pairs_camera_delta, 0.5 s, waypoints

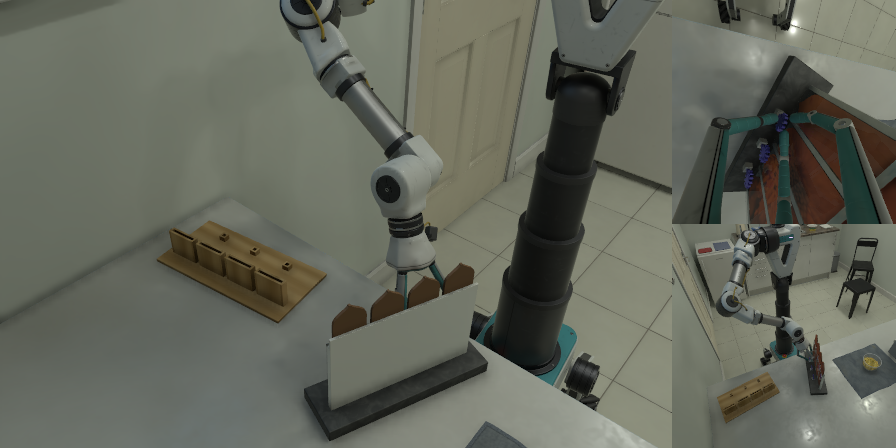R 156 204 1145, 17 94 30, 42 21 -88, 22, tips 0 -17 200, 15 9 199, -15 9 199. Base. Camera 1682, -1 -79 -61

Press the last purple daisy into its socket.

position x=-1 y=+0 z=+0 rotation rx=+0.3 ry=-0.2 rz=+0.1 grip=-15 thumb thumb_x=+0 thumb_y=+10 thumb_z=+0 index index_x=-7 index_y=-4 index_z=+0 middle middle_x=+6 middle_y=-4 middle_z=+0 | base forward=+0 left=+0 turn_left=+0.0
